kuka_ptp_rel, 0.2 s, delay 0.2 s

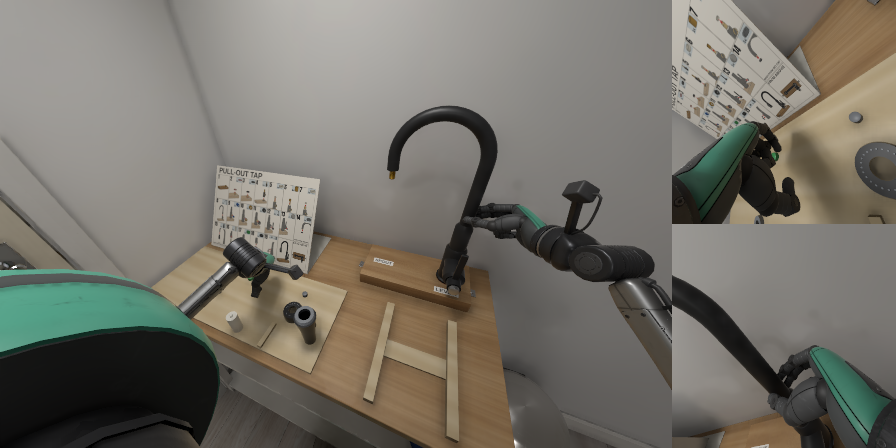R joints 44 19 -32 92 46 -43 66, 628 23 1034, 15 90 -40, 99 -16 1, 19, tips 23 31 123, 24 66 125, 6 64 125, -10 43 56, -22 42 51. L joints -22 38 21 128 11 -86 28, 338 464 847, -21 25 -94, -88 -48 6, 25, tips 16 -19 106, 16 -75 107, 7 -43 74, -10 -41 66, -22 -39 59. Torso joints 270. Base. Head 32 31. Camera 119 48 1340, 67 46 -59, 53 -84 -5

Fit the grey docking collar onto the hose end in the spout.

R: GRIP(4.0)
L: PTP_REL {A1 0.06, A2 -5.40, A3 7.75, A4 -2.01, A5 -0.83, A6 -0.32, A7 5.57}
L: GRIP(24.7)
